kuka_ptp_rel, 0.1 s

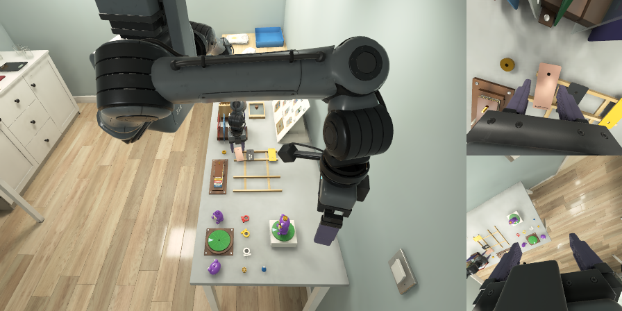R joints 142 32 -143 76 -83 45 116, 541 -374 659, 0 0 -100, 0 -100 0, 94. L joints -12 63 -55 105 -26 -40 26, 144 348 46, 0 0 -100, 91 41 0, 50. Torso joints 742. Base. Camera 468 -675 1109, -23 66 -72, 96 28 -5

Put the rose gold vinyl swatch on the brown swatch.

L: PTP_REL {A1 0.09, A2 -0.07, A3 0.02, A4 -0.22, A5 -0.05, A6 0.13, A7 -0.07}
